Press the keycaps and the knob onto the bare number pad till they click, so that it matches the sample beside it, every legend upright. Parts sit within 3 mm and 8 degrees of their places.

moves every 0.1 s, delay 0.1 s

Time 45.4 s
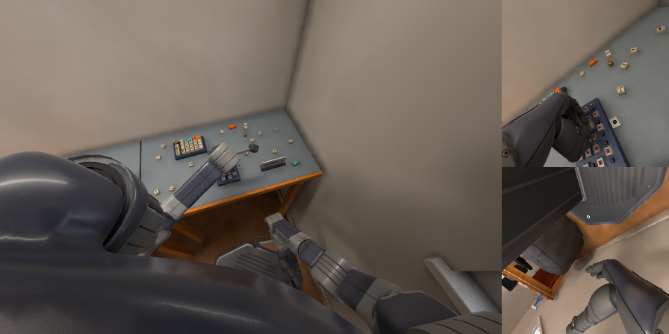C559 R543696237534473410512596476096t515488623i521606624m504606625r487607622l472604602e554629247 L475652344500600500537500407000t518463606i519447608m506457574r490460566l479461559e429627269

L500509499t500496500
L500514498t500496500
L500518499
L500520499
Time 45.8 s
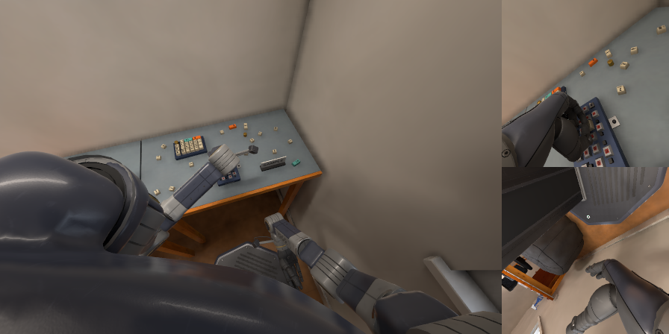C559 R542696238534473410512596476096t515488623i521606624m504606625r487607622l472604602e554629248 L475653345500600502537502407000t518461605i519448606m506456574r490460566l479461559e428627269

L500520499
Lt500499503
Lt500503503i499497503
Lt500501501i499499502m500500499r500500499l500500499
L500511499t500503502i499498502
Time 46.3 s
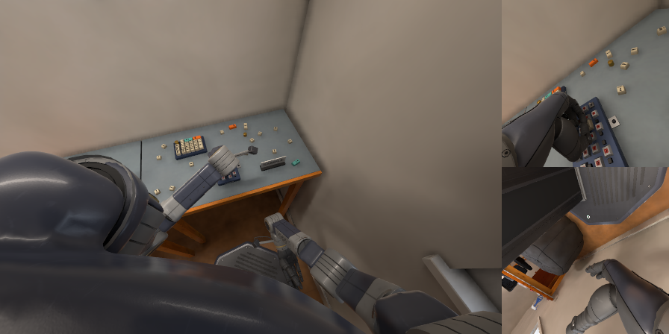C559 R542696238534473410512596476096t515488623i521606624m504606625r487607622l472604602e553629249 L475654345501600503538502407000t518460603i520447604m506456574r490460566l479461559e428626269

L500496499t500508505i498491505
L504486504498503501500t499514505i497484505m500500501r500500501l500500501
L511483514500507500500t499515503i497483502
L521489526501513500500t499511500e503494533
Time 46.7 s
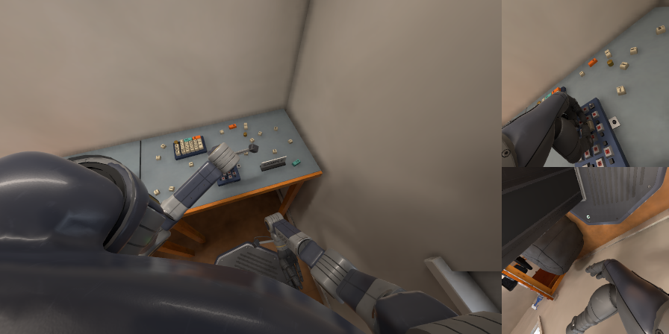C559 R543696237534473410512596475096t515488623i521606624m504606625r487607622l472604602e554629247 L476650346500600500535500406008t517469607i518436608m506456574r491460566l479461559e432627271

L533497541502521501500e494485549
L541504553503525501500i500498500e495478559
L547508561503527500500e502473561
L547510561503527499500e509471556
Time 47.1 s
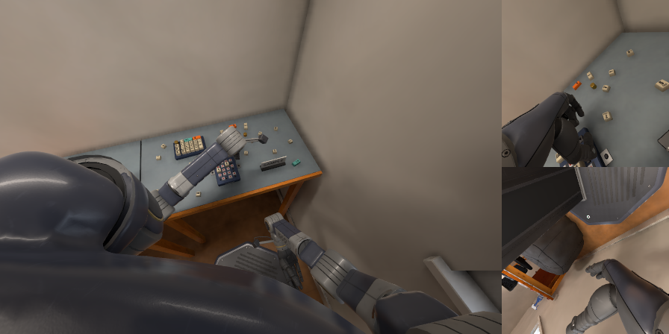C559 R543696237534473410512596476096t515488623i521606624m504606625r487607622l472604602e554629247 L491651365499600502504502400020t516477606i517429608m506456574r491460566l479461560e431618296

L545512557503527498500e515471548
L537512547503523498500e517475537
L526510534503516499500
L514507520502510499500
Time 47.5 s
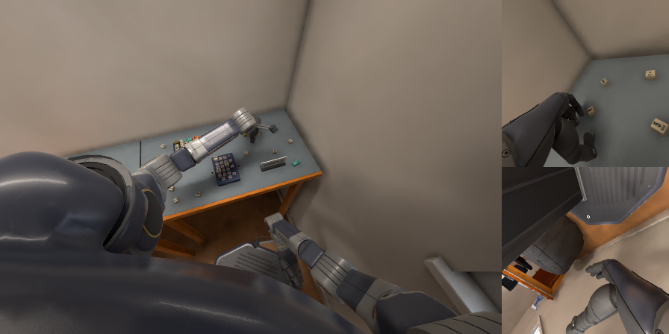C559 R542696237534473410512596476096t515488623i521606624m504606625r487607622l472604602e554629247 L508656388501600504469505405020t516477606i517428608m506456574r491460566l479461560e438608313

L505503508
hold
hold
hold
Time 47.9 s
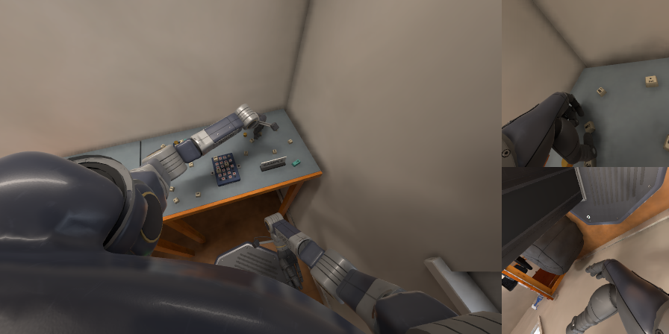C559 R542696237534473410512596476096t515488623i521606624m504606625r487607622l472604602e554629247 L511657392502600505463506407020t516477606i517428608m506456574r491460566l479461560e439607314

hold
L499503498500499500500t501495500i500505500
L499506498500498500500
L500506498
